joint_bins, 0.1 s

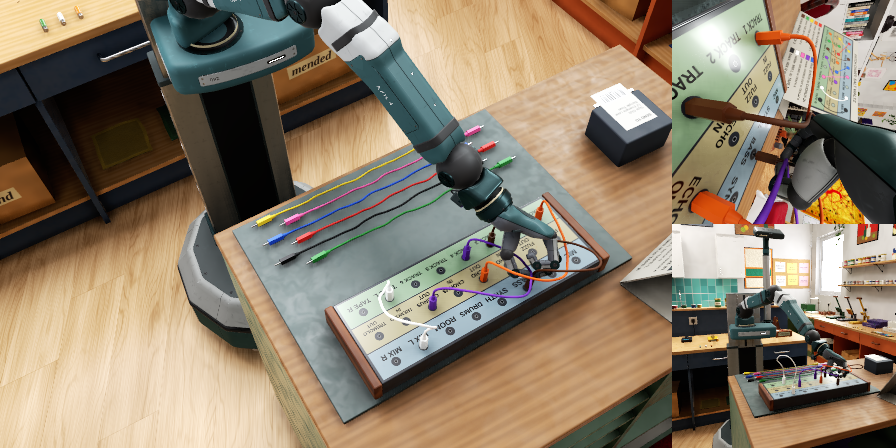R joints -27 64 68 -9 -62, 779 336 100, 70 -24 -67, 32 95 0, 0, tips 18 36 107, 19 56 108, 6 44 74. Torso joints 706. Base. Camera 1245 -135 1147, -56 16 -81, 38 92 -7

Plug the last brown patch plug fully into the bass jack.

128 129 128 128 128 1 128 127 128 128 128 128 128 128 128 128 128 128 128
